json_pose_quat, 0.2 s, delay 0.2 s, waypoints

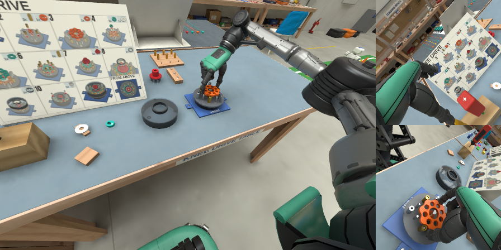R 559 -349 870, -6 -2 -100, -18 98 -1, 41, tips 15 9 125, 15 86 125, 6 45 63, -10 43 56, -22 42 51. L 531 256 1113, 17 -6 -98, -92 34 -18, 96, tips 15 12 123, 21 -106 124, 4 -106 125, -13 -107 122, -28 -104 102. Base. Head -26 35. Camera 196 -39 1167, 55 -36 -75, -42 -90 12
{"right": {"position": [0.559, -0.349, 0.870], "rotation": [0.029, 0.092, -0.995, 0.007], "gripper": 0.041, "thumb": [0.015, 0.009, 0.125], "index": [0.015, 0.086, 0.125], "middle": [0.006, 0.045, 0.063], "ring": [-0.010, 0.043, 0.056], "little": [-0.022, 0.042, 0.051]}, "left": {"position": [0.531, 0.256, 1.113], "rotation": [0.053, -0.570, 0.817, -0.072], "gripper": 0.096, "thumb": [0.015, 0.012, 0.123], "index": [0.021, -0.106, 0.124], "middle": [0.004, -0.106, 0.125], "ring": [-0.013, -0.107, 0.122], "little": [-0.028, -0.104, 0.102]}, "base": [0.000, 0.000, 0.000], "head": [-0.456, 0.611]}

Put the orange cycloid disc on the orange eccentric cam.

{"right": {"position": [0.559, -0.350, 0.863], "rotation": [0.030, 0.093, -0.995, 0.007], "gripper": 0.027, "thumb": [0.016, 0.019, 0.124], "index": [0.016, 0.077, 0.125], "middle": [0.006, 0.045, 0.062], "ring": [-0.010, 0.044, 0.055], "little": [-0.021, 0.041, 0.052]}, "left": {"position": [0.531, 0.256, 1.114]}, "base": [0.000, 0.000, 0.001]}
